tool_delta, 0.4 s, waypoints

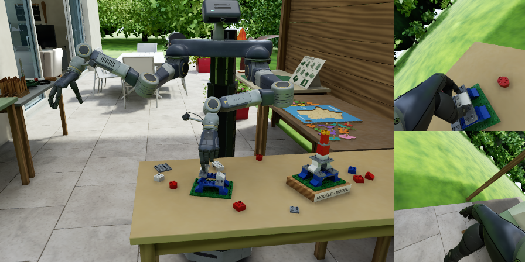R -554 335 1298, 0 100 0, -65 0 -76, 96, tips 15 -12 123, 21 106 124, 4 106 125, -13 107 122, -28 104 102. L 31 531 1095, 1 100 0, 14 0 99, 15, tips 14 -26 124, 15 -67 125, 6 -45 63, -10 -43 56, -22 -41 51. Base. Camera 632, 0 33 94, 100 0 0

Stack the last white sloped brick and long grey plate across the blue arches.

R500500500 L499499513500500500485t501486496i502514496m500500500r500500500l500500500 B500500500
